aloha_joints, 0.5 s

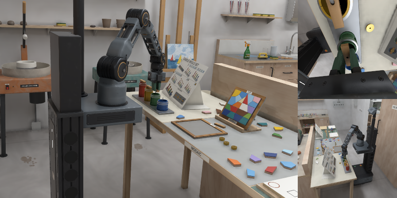R joints -36 36 102 -1 43 -52, 435 272 965, 0 -2 -100, 100 -2 0, 15. Torso joints 583. Base. Camera -442 -1441 1426, 42 87 -27, 90 -42 5
[-0.631, 0.631, 1.777, -0.014, 0.747, -0.908, 0.16, 0.583, 0.000, 0.000, 0.000]

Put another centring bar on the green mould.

[-0.630, 0.658, 1.778, -0.014, 0.719, -0.908, 0.00, 0.583, 0.000, 0.000, 0.000]
